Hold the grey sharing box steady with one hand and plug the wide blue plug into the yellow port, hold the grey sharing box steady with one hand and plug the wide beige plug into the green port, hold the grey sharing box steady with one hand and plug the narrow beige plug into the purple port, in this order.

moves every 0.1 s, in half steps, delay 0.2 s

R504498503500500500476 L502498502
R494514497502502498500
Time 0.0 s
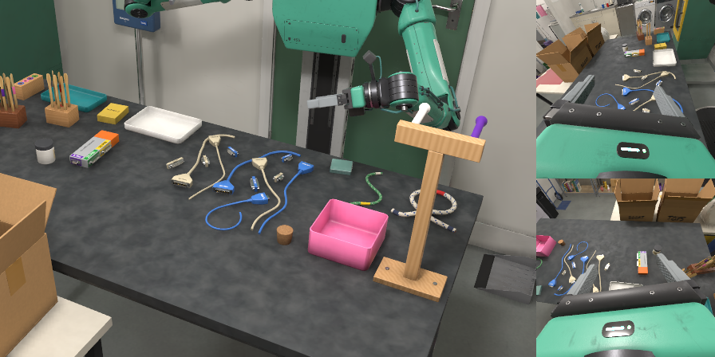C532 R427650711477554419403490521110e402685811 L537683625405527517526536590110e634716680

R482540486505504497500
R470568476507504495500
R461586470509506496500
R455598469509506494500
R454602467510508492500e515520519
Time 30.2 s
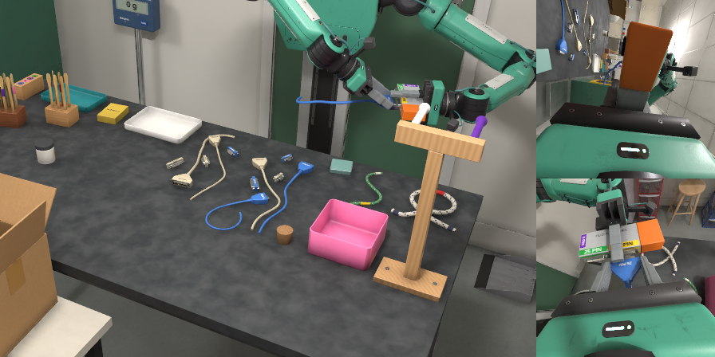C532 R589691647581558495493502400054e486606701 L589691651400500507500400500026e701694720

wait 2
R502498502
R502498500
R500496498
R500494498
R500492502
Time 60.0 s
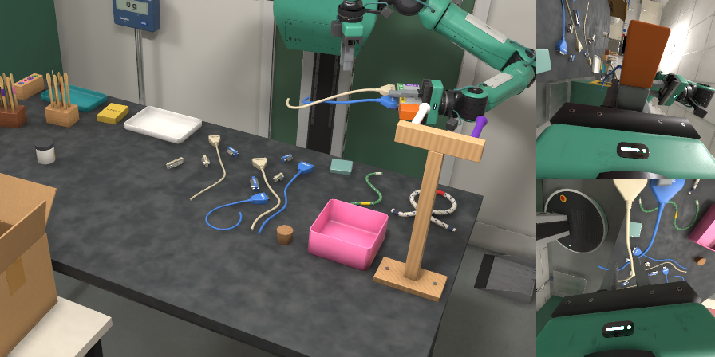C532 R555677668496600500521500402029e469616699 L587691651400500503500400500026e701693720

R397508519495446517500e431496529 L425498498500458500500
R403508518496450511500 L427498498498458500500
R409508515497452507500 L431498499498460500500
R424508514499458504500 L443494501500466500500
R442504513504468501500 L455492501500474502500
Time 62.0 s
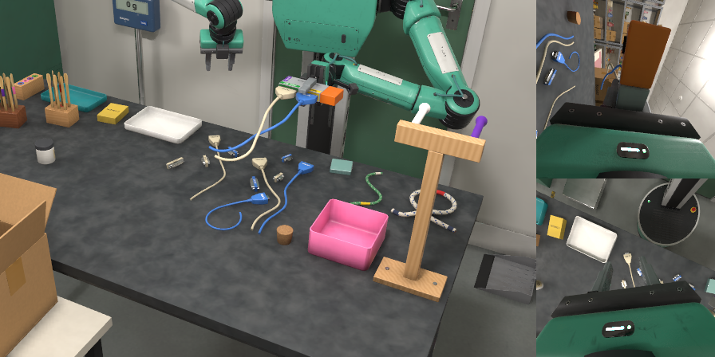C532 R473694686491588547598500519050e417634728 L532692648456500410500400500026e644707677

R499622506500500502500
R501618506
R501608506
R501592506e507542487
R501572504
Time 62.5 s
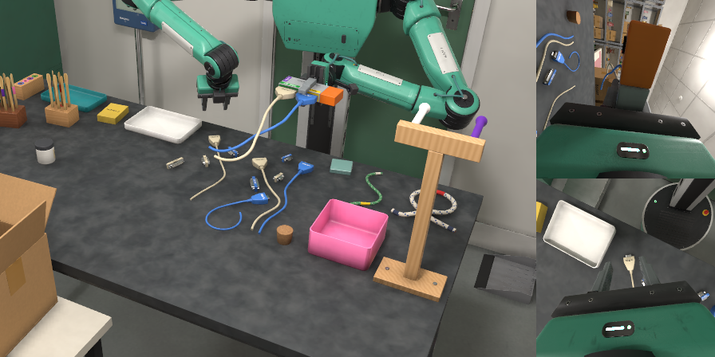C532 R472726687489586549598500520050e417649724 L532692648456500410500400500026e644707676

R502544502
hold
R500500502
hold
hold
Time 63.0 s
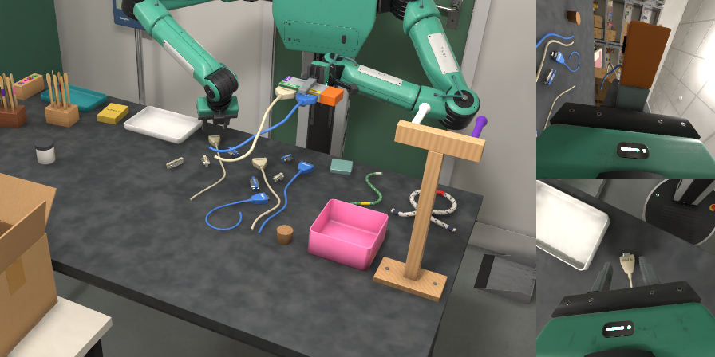C532 R472737688489587549598501520050e418654723 L532691648456500410500400500026e644708676

L502498502
hold
hold
hold
R504498501 L504496501
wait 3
R499508504
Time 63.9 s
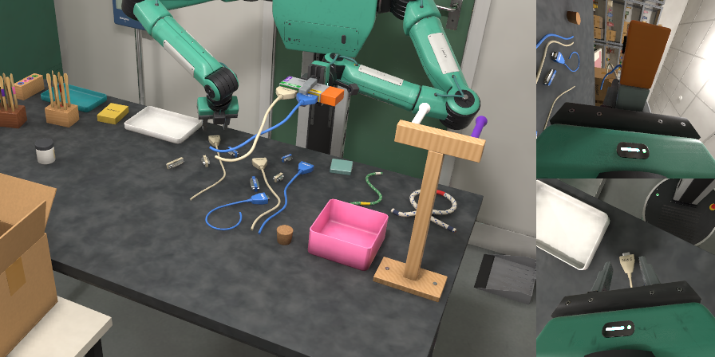C532 R472737688490587549598501520050e418654723 L532692648456500410500400500026e644707677

R498520508
R500532510500498498500
R500538510
R498534508500500500500
R500528508
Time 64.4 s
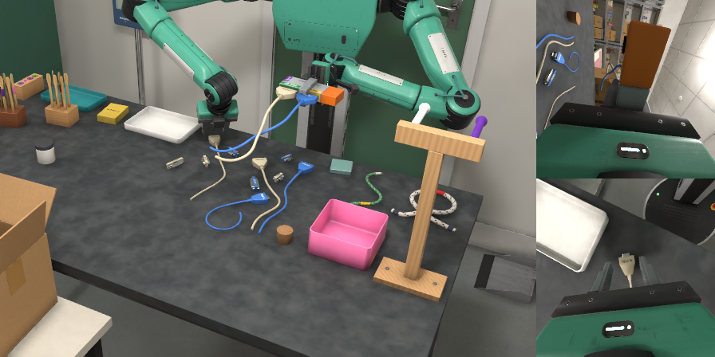C532 R472743689490587549598500521050e418658723 L532691648456500410500400500026e644707677

R501520506
R502510502
R502504502
hold
hold
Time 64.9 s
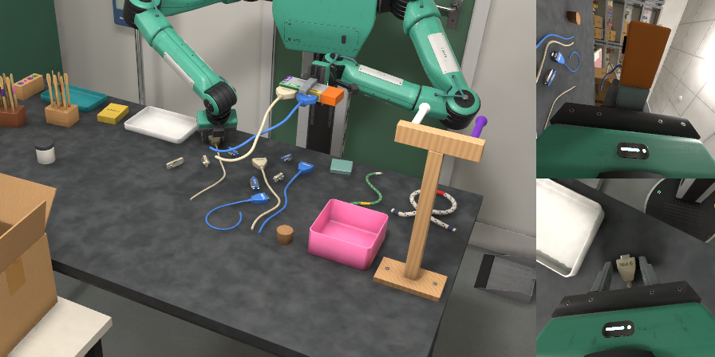C532 R472749690490586549598500521049e419660723 L532691648456500410500400500026e644707677

R502502502500500500460
R502502502500500500460
R502502502500500502460
R500502502500500502490
R500502502500500500490
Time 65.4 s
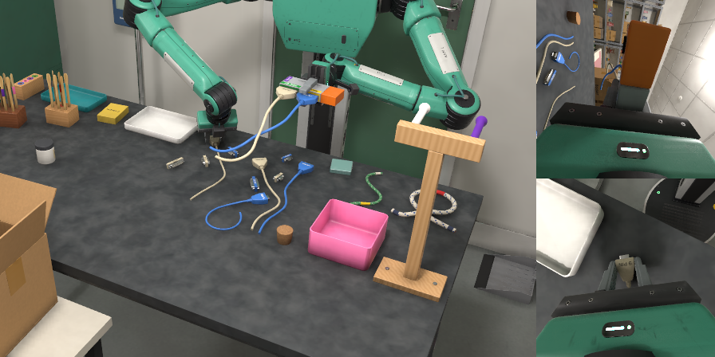C532 R472749690490586549598500521032e419661722 L532691648456500410500400500026e645707677

R500502502498500500490
hold
R500502502500500500500
R500484502
R500456502e498474502
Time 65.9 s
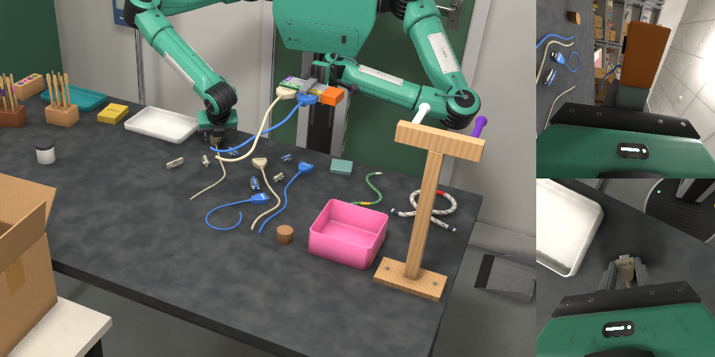C532 R472749690490587549598500521032e419661723 L532691648456500410500400500026e645708677

R502420502e492456509 Le502498500
R502394502e489448514
R504380503e491446515 L502498502
R504380503e493448515
R502378502e497446514
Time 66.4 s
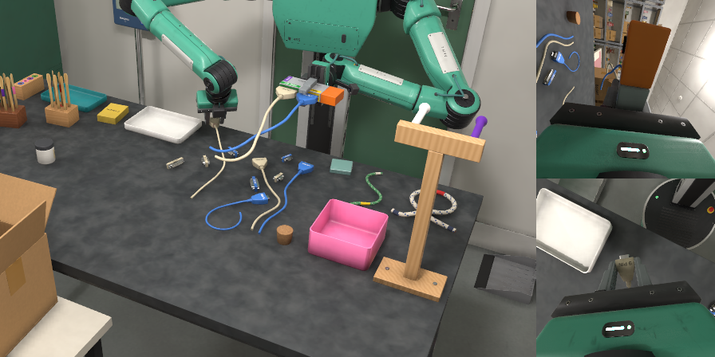C532 R472727690490587548598500521032e416649726 L532691648456500410500400500026e645707677

R502378502e497446516
R502378502e502448513
R502378502e506444511
R506386503502510500500e512428512
R516400503500524500500e511434514
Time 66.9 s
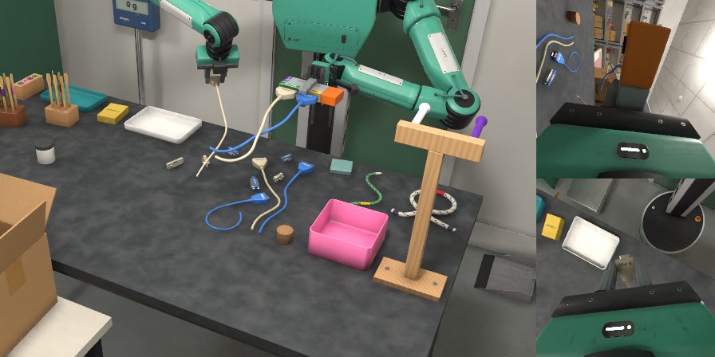C532 R472694690490587548598500521032e415634731 L532692648456500410500400500026e644708677

R524430503500538500500e506460513
R526468501500548500500e498486512
R529490497500554500500e494498511
R529496497498556500500e491500515
R531498498498556500500e488500518
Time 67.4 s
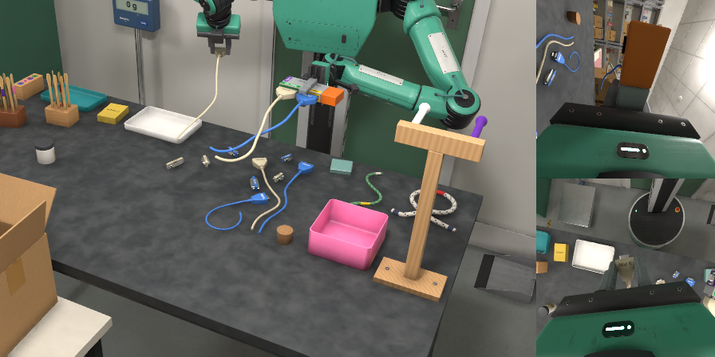C532 R478679690508587549599500484032e415624735 L532692648456500410500400500026e644707677

R531496500498554500500e488500520
R529496497498556500500e484510521
R529496496498556498500
R527498495498554498500
R527496495498554500500
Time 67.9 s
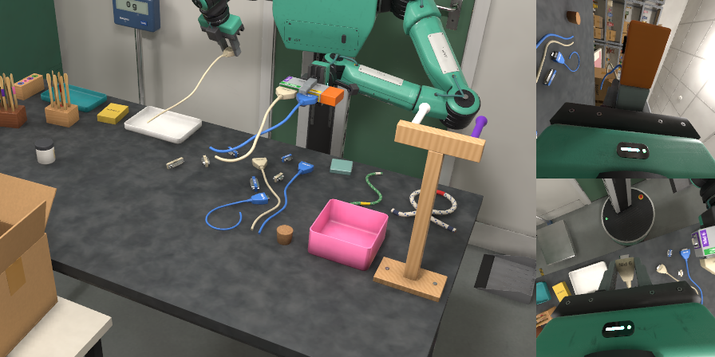C532 R486678689532587537577500436032e411624742 L532692648456500410500400500026e644707677

R527496495498556500500e491494525
R527496495498554500500e493490525
R525496495498554500500e493490525
R526496493500554500500e493488523
R526496493500556500500
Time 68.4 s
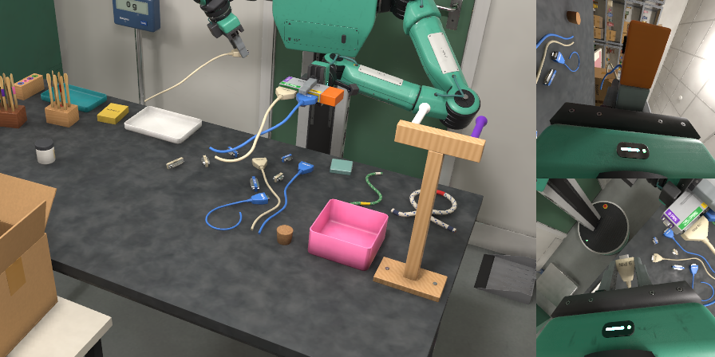C532 R493678687546587516535499406032e408623750 L532692648456500410500400500026e644707677

R524496492498556500500
R524494494498556502500
R524494494500554502500e508468514
R526498493500554500500e515460507
R531504488500556500500e523454496
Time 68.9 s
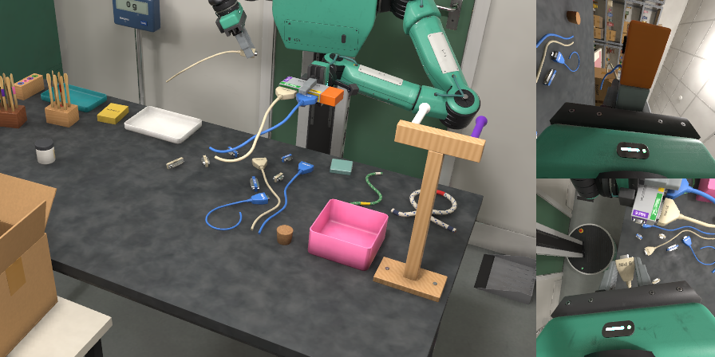C532 R499677685547588490483499402032e408617755 L532692648456500410500400500026e644707677

R542520482500544500500e537454468
R559542471500526500500e551460435
R559550467500512500500
R550544473
R532526484 L502496502
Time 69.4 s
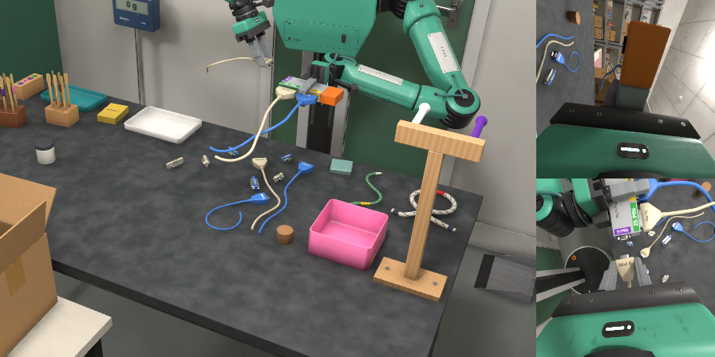C532 R511685678541588476451499413032e419606745 L532692648456500410500400500026e644707677

R513510496498500500500
R502500502
hold
hold
hold
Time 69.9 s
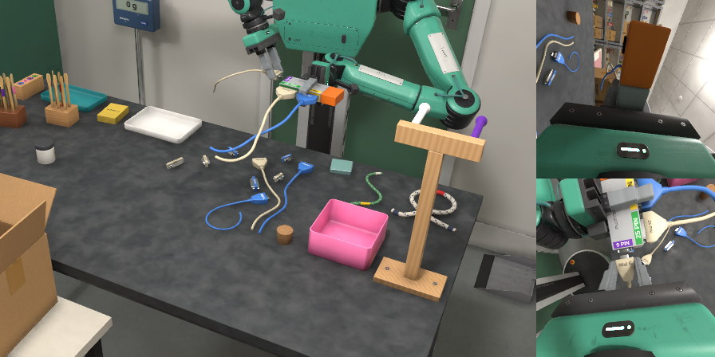C532 R515689676541588475451499413032e423606739 L532691648456500410500400500026e645707677

hold
hold
hold
hold
hold
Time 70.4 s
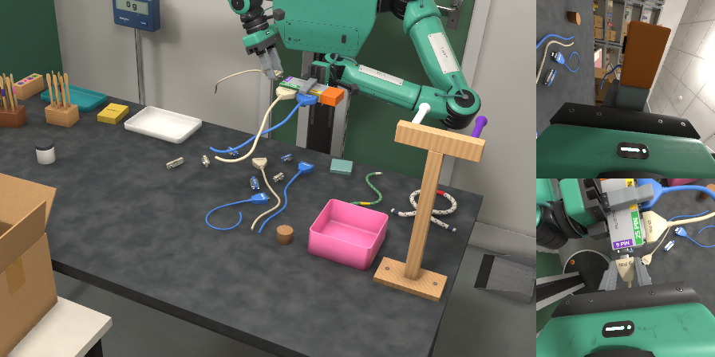C532 R515689676541588475451499413032e423606739 L532692648456500410500400500026e645707677

hold
hold
hold
hold
R500512502500502500500
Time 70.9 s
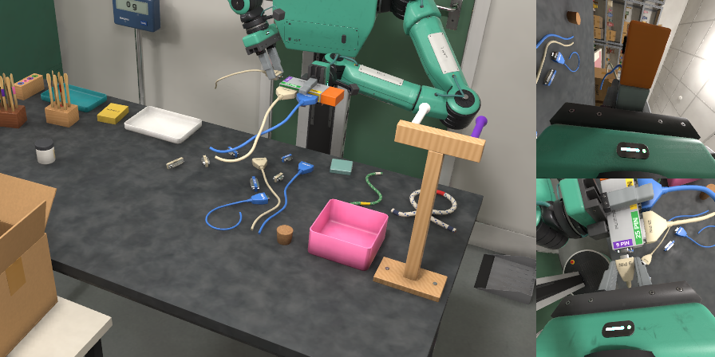C532 R515689676541588475451499413032e423606739 L532692648456500410500400500026e645707677

R500524502
R502518500
R506504499
hold
hold
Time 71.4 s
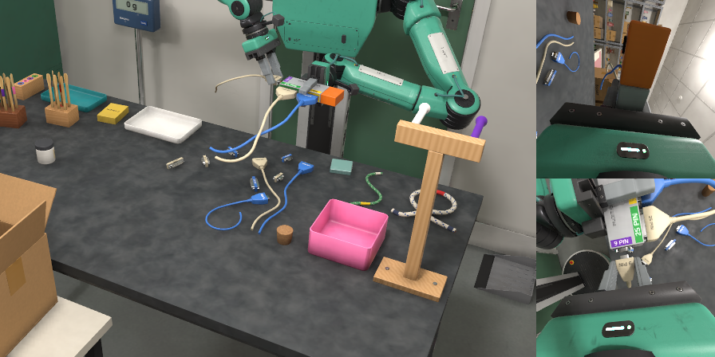C532 R515693675541588475450499413032e423606738 L532692648456500410500400500026e645707677

hold
R502498502
hold
hold
hold
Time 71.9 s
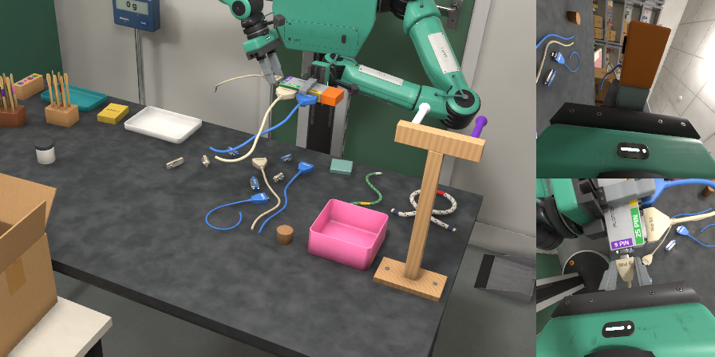C532 R516693675541588475450499413032e424606737 L532692648456500410500400500026e645707677

hold
hold
hold
hold
hold
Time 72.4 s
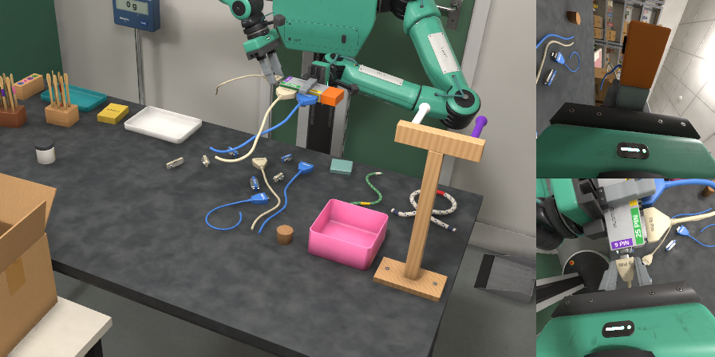C532 R516693675541588475450499413032e424606737 L532692648456500410500400500026e645707677

hold
R504500501
R504500499500502498500
R502498498
R500494498
R502494502
R503494505
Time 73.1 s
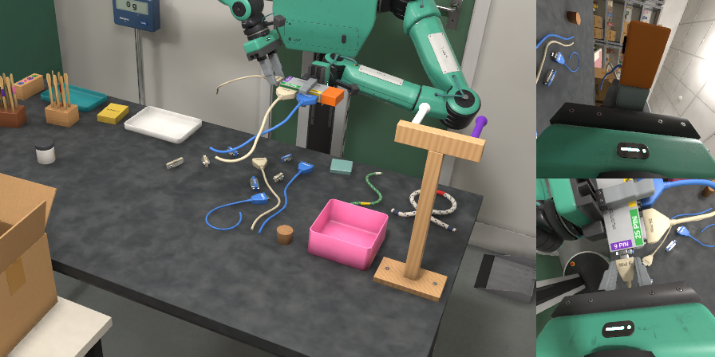C532 R516693675542587475449500414032e424607737 L532692648456500410500400500026e645707677

R505496505500500500500
R505500505
R504500503
R502500500
R504498499
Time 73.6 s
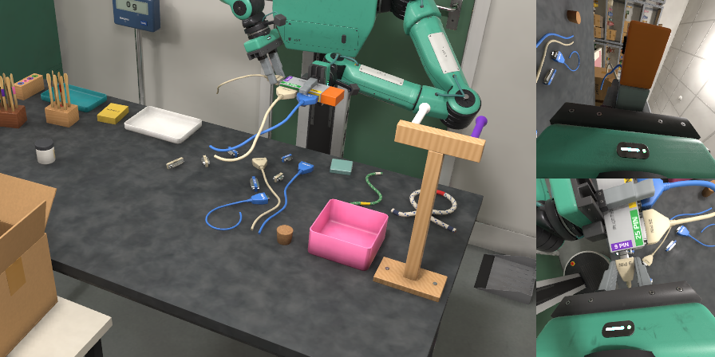C532 R517693675541588475449499414032e424606737 L532692648455500410500400499026e645707677

R506498499 L499496504500498500500
R509498498 L499496504500496500500
R511498498498500498500 L497496506
R513498496
R515500497 L493498507500496502500
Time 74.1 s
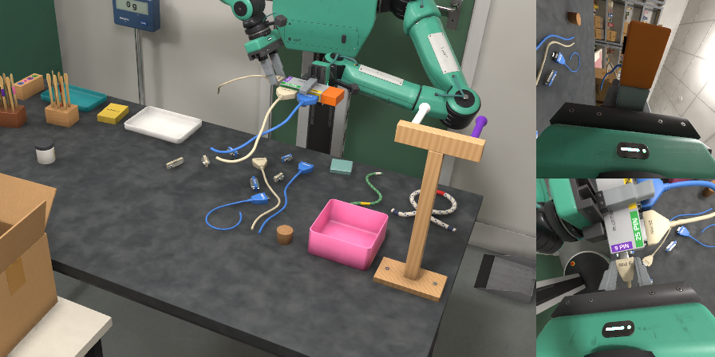C532 R517693674541588475449500414032e425606736 L533692648457501410499400500026e644707677

R515500497497496495500
hold
R511498498499502496500 L493496507
R511498498498506498500e514488492
hold
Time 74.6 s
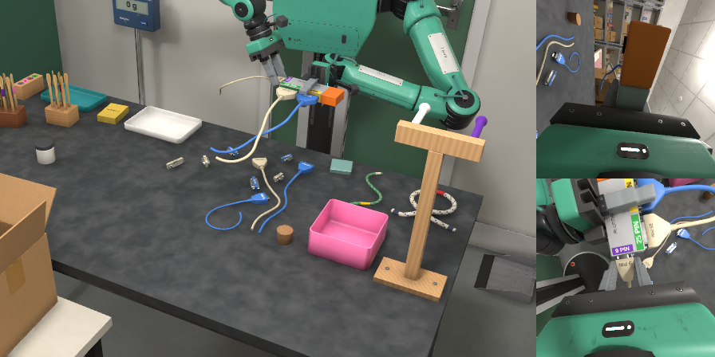C532 R518693674542587475450500413032e425607735 L532692648456500410500400500026e644708677

R513498498498500498500
R508498500 L497496506500496500500
R504496501500500500500 L497496504500498500500
R502496502 L500496502
R499496504 L502496502500500500500
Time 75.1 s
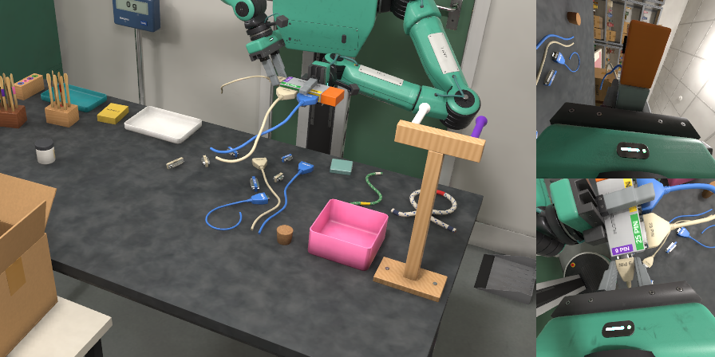C532 R518693674542587475449500414032e426605735 L532692648456500410500400500026e644707677

R499498504500500500500 L502498502
hold
R502498502
R502498500 L500498502
hold
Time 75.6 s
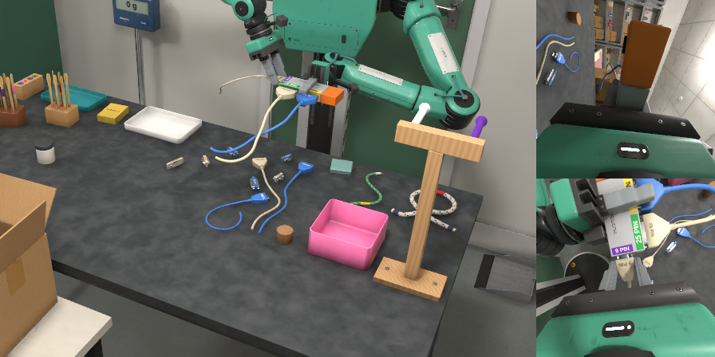C532 R518693674541588475448500414032e426605736 L532692648456501410500400499026e644708677

hold
hold
hold
R504498503498500500512
hold
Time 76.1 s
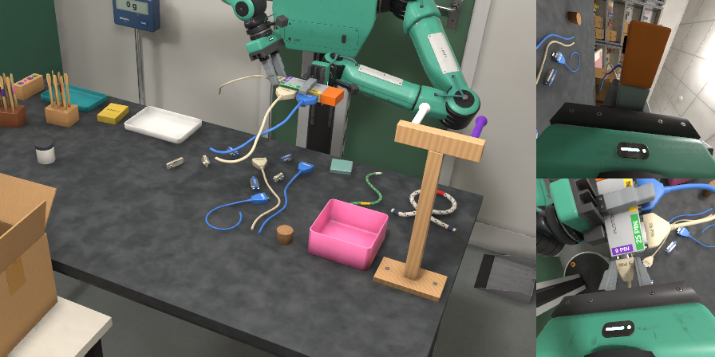C532 R518693674541588475448500414032e426605735 L532692648456501410500400499026e644708677

R502498502 L502496502
hold
hold
hold
R499484504
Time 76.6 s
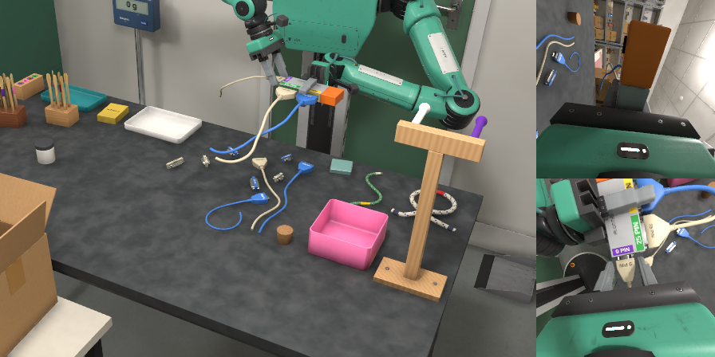C532 R518693674541588475448499414044e426605736 L532692648456501410499400500026e644708677

R495458507
R493430507
R497406506
R506398499502500502500e506474522
R520400490505500507500e528462501
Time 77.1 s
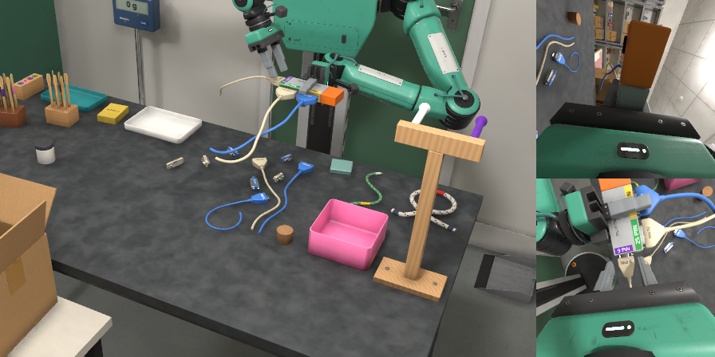C532 R517682675541587474448499414044e423603742 L532692648456501410499400500026e644708677

R541424477509498516535e562454465
R565458462515498525500e602450428 L502498500500500502500
R581486449518498532500e632456406
R586500447520498534500e645472404 L504498501
R583508451518498534500e648488411
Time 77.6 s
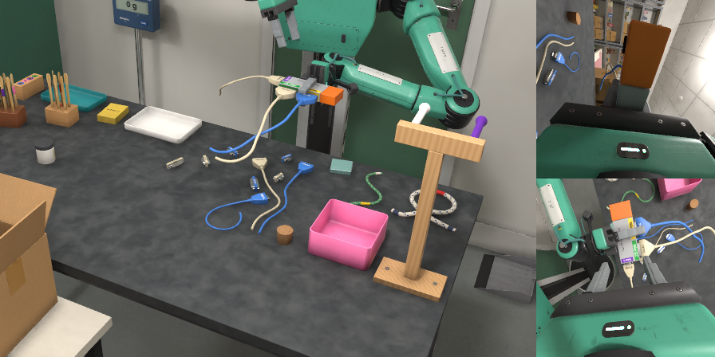C532 R527662668528594483450499414079e444590731 L532692648456500410500400500026e644708677

R579516452516498532500e646506418
R563534461513498525500e621522432
R539562477507500516500e577532448
R516570489503500507500e537532465
R505560497 L495496503
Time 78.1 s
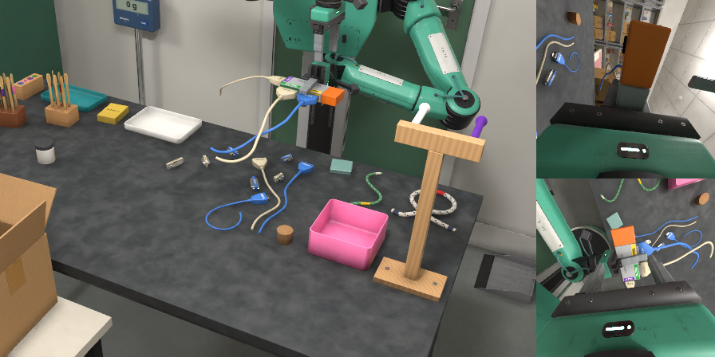C532 R548669655500600499452499412079e478592712 L533692648456500410500400500026e644708677

R500538500
hold
hold
R499498504
hold
